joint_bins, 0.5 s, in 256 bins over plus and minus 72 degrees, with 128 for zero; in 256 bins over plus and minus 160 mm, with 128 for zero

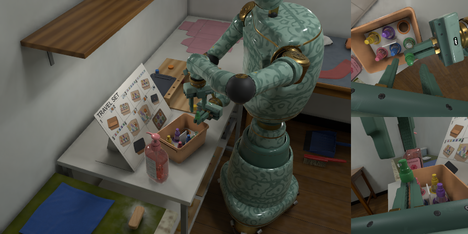R joints 45 13 -94 103 -41 -56 -71, 403 151 912, 71 71 0, 71 -71 -1, 6. L joints 111 39 -107 121 -113 93 150, 404 150 983, 0 1 -100, -99 -16 0, 42. Torso joints 320. Base. Camera 646 1317 1898, -10 -77 -63, -99 14 -2

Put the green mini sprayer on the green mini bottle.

128 128 128 128 128 128 128 0 120 127 124 129 119 122 134 98 128 128 128 128
